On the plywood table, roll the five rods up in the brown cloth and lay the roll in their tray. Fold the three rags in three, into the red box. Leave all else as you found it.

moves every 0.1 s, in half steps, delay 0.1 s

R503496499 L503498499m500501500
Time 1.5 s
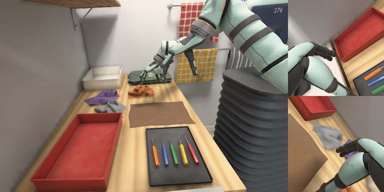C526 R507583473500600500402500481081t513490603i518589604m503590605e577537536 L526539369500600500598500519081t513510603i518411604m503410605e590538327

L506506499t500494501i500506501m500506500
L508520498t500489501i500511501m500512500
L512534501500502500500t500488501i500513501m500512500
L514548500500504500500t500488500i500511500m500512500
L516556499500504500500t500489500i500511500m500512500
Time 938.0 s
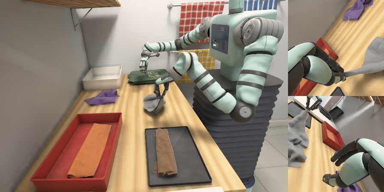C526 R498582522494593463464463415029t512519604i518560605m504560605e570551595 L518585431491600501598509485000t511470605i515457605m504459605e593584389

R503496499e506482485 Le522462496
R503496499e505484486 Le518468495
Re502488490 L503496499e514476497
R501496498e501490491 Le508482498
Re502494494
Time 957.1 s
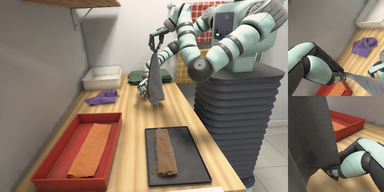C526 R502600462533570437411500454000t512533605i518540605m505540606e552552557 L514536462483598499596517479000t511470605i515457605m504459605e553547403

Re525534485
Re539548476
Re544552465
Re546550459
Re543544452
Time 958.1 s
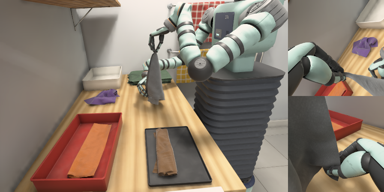C526 R501598465531573439411500455000t512533605i518540605m505540606e568569544 L514536461483598499596517478000t511470605i515457605m504459605e553546402

R486472544514502507500 L503498492500502500500e501496484
R488470545514502507500 L504496491
R494466544513502506500 L505496486
R498464542513502506500 L506496485500502500500
R503462538514504505500 L506498485
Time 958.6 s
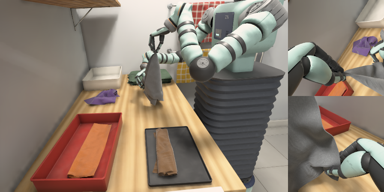C526 R497590478524582449410499456000t512533605i518540605m505540606e566566553 L514536458483598500596517477000t511470605i515457605m504459605e553544397

R507458536514504505500 L505498486500502500500
R508456537513504506500 L506498485
R509456536513504506500 L505496482500502500500
R511456534514504505500 L505496482
R513456534514504505500 L508498481497502501500
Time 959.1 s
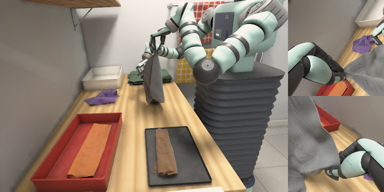C526 R498580489517590459408499460000t512533605i518540605m505540606e566562563 L515536454483598500595517475000t511470605i515457605m504459605e555545393

R516454530513504506500 L508498481497502501500
R519452528513506509500e498486520 L509498484500502500500
R525452524515508513500 L510498485500502500500
R529452518516508516500 L511500484500502500500
R531454514516508516500 L510500485500502500500
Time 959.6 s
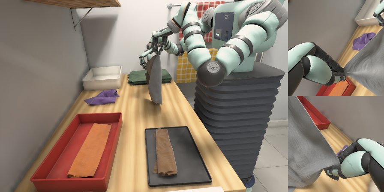C526 R503567497506595471406495466000t512533605i518540605m505540606e565558570 L517537449482598500595517473000t511470605i515457605m504459605e558546389

R531454514517508514500 L510498485498502499500
R533452513517510514500 L512500486498502499500
R533452513516510516500 L514500487500502500500
R535454509515508513500 L515500489500504500500e513512495
R536454508513508509500 L516500487
